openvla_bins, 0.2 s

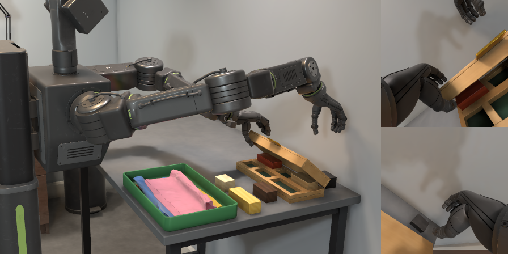R 377 6 1528, 2 95 31, 92 -14 38, 48, tips 12 9 105, 18 70 105, 3 69 105, -10 70 102, -23 71 92. L 210 33 1671, 39 81 45, -81 53 -25, 49, tips 12 -9 104, 17 -70 106, 3 -70 105, -11 -70 102, -23 -72 91. Base. Camera 1412, 2 -96 -29

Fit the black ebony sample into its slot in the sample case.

128 128 128 128 128 128 151 128 128 128 128 128 128 128 128 128 128 128 128 128 128 128 128 128 128 128 128 128 153 128 128 128 128 128 128 128 128 128 128 128 128 128 128 128 128 128 128
